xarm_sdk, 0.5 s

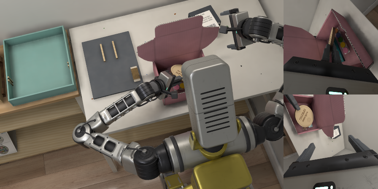R 404 -193 368, 61 14 -78, 79 0 61, 110. L 390 -8 116, 32 -76 -56, -35 45 -82, 8. Base. Camera -271 256 1446, 43 -7 -90, -28 -96 -6
right.set_servo_cartesian([404.1, -193.1, 368.1, 141.8, -6.3, 95.0])
right.set_gripper_position(850)
left.set_servo_cartesian([389.9, -8.1, 115.5, -124.3, -7.2, -152.2])
left.set_gripper_position(64)
base.move(0.0, 0.0, 0.0)

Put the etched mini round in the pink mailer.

left.set_servo_cartesian([393.1, -12.1, 108.4, -124.8, -7.0, -152.2])
left.set_gripper_position(441)
base.move(-0.1, -0.1, 0.0)
